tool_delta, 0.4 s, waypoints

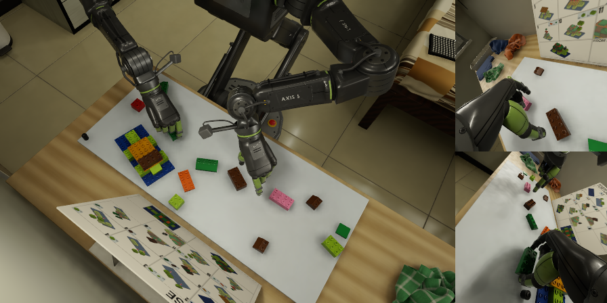R -143 830 511, 0 100 0, 58 0 -82, 40, tips 15 8 124, 15 81 125, 6 44 63, -10 41 57, -22 41 52. L 85 786 333, 1 100 0, -45 0 89, 56, tips 15 2 124, 15 -95 125, 6 -44 74, -10 -40 66, -21 -39 60. Base. Camera 877, 3 89 46, 100 -3 0

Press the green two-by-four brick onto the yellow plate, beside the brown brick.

R473507471500499543485t500515499i501485498m500501499r500502499l500501500 L500500500500500500499t500500500i500500500m500500500l500500500 B500500500
